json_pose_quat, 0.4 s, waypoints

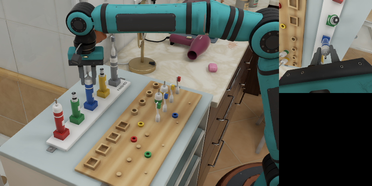R 690 382 116, 0 0 -100, 75 66 0, 27. Camera -32 1012 735, 51 -64 -58, -78 -63 1
{"arm": {"position": [0.690, 0.382, 0.116], "rotation": [0.001, 0.411, 0.912, -0.002], "gripper": 0.027}}

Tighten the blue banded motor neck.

{"arm": {"position": [0.689, 0.382, 0.117], "rotation": [0.001, 0.410, 0.912, 0.002], "gripper": 0.037}}
